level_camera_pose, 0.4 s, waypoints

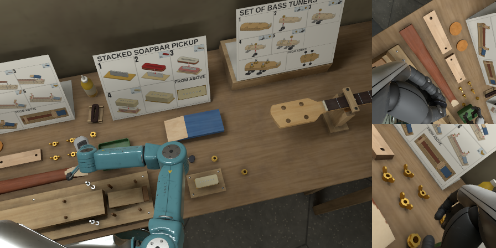R -385 1220 357, -1 100 0, -50 0 87, 19, tips 17 23 107, 17 70 108, 6 43 75. L -830 975 200, 89 12 44, 11 -99 5, 0, tips 15 -39 124, 24 -54 125, 7 -54 125. Base. Camera 1273, 0 93 36, 100 0 0
R404805339499600500450500587019t500500500i500500500m500500500 L292744300589512544511401505000t500500500i500500500m500500500 B500500500

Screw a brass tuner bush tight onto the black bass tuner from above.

R405808338500600500476500597019t500500499i500500499m500500499 L292744300589512543511401505000t501486494i498507497m499510495 B499500500
